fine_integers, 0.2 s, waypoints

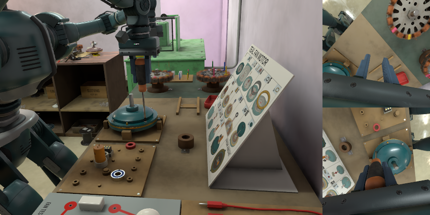R 441 -2 186, 0 -1 -100, -100 8 0, 29. L 405 343 196, 0 0 -100, 82 57 0, 30. Base. Camera 616 -746 386, -15 92 -36, 99 14 -5
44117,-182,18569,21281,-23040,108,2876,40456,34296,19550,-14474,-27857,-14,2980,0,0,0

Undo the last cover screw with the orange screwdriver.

44116,-182,18269,22746,-21601,113,54,40487,34287,19527,-14472,-27854,-13,2980,2,-3,4
